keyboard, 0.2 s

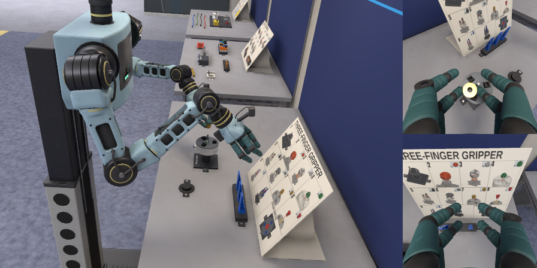R 189 576 906, 69 73 -1, -1 0 -100, 28, tips 19 -22 131, 19 22 131, -19 22 131, -19 -22 131. L 72 655 1242, 56 68 -47, -65 1 -76, 38, tips 19 27 131, 19 -27 131, -19 -19 131, -19 19 131. Base. Camera 837, 3 50 87, 100 -6 0

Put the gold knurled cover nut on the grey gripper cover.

R> x1 L> d1 f6 s15 e3 x1
